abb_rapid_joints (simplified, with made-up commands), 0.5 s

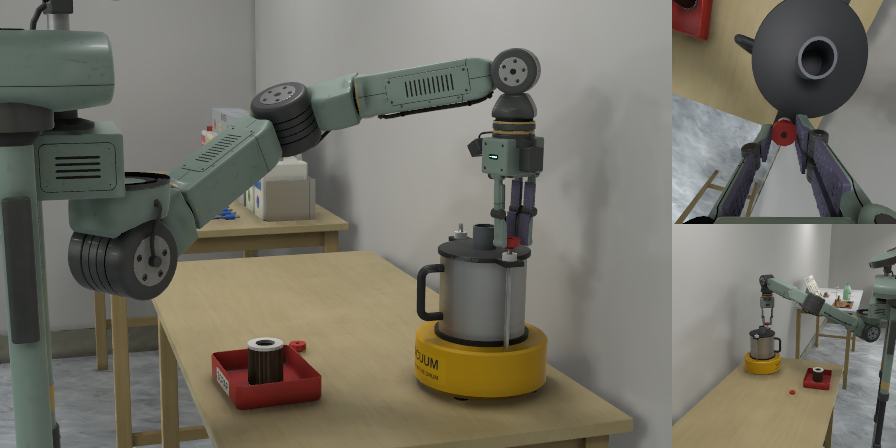R joints -40 117 89 70 64 100 -145, 806 11 270, 0 0 -100, 93 37 0, 29. Torso joints 613. Base. Camera 153 -1314 557, 27 95 -19, 96 -27 0
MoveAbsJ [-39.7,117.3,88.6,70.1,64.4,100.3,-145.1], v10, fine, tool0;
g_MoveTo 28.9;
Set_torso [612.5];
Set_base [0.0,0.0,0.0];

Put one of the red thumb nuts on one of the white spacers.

MoveAbsJ [-39.9,116.4,88.1,70.9,65.3,100.0,-139.4], v20, fine, tool0;
g_MoveTo 23.6;
Set_base [-0.1,0.0,0.0];
